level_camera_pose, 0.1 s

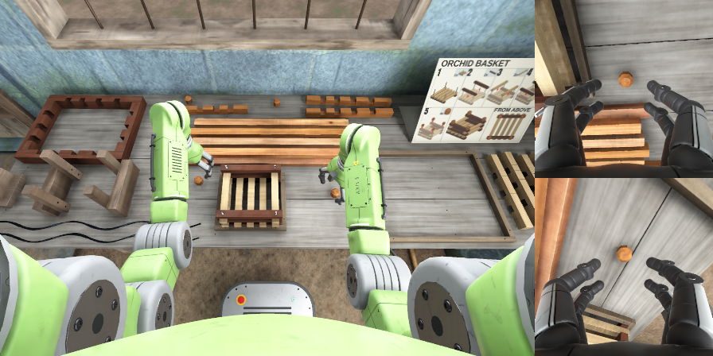R 220 735 353, 0 100 0, 49 0 -87, 63, tips 18 -40 147, 18 40 147, -18 39 147, -18 -40 147. L -240 730 416, 0 100 -2, -100 0 8, 63, tips 19 40 146, 18 -39 147, -18 -40 147, -18 40 147. Base. Head 0 62. Camera 1604, 0 88 47, 100 0 0
R555684338500600500549500413063t500500500i500500500m500500500r500500500 L440682354500600498400500508063t500500500i500500500m500500500r500500500 B500500500 E500500

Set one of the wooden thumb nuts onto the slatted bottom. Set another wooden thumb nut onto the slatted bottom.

L439684357500600500400500502063
